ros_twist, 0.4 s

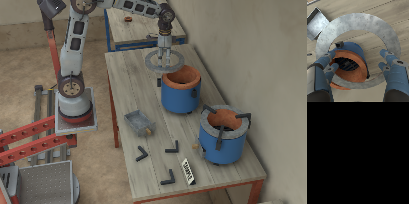R 773 22 237, 0 0 -100, 27 96 1, 109, tips 18 -63 147, 18 62 148, -18 63 148, -18 -61 148. Base. Camera 415 -1476 1205, 15 76 -63, 98 -20 -1

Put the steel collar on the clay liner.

twist: {linear: {x: 0.132, y: -0.160, z: -0.015}, angular: {x: 0.01, y: 0.00, z: 0.16}}
gripper: {position: 0.126}
thumb: {thumb_x: 0.000, thumb_y: -0.003, thumb_z: 0.000}
index: {index_x: 0.000, index_y: 0.009, index_z: -0.006}
middle: {middle_x: 0.000, middle_y: 0.006, middle_z: -0.003}
ring: {ring_x: 0.000, ring_y: -0.010, ring_z: -0.006}
cmd_vel: {linear: {x: 0.000, y: 0.000}, angular: {z: 0.000}}
